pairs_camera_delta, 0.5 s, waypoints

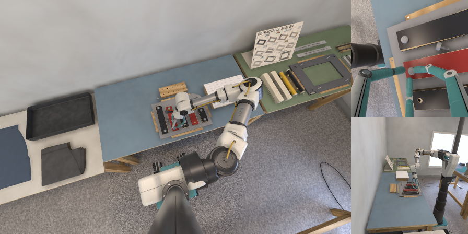R 0 71 1136, -14 60 79, 45 -67 59, 20, tips 0 -17 199, 15 8 200, -14 8 200. Base. Camera 1140, 0 -36 -93

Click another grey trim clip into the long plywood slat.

position x=+0 y=+5 z=+13 grip=-20 thumb thumb_x=+0 thumb_y=+10 thumb_z=+0 index index_x=-8 index_y=-5 index_z=+0 middle middle_x=+10 middle_y=-6 middle_z=+0
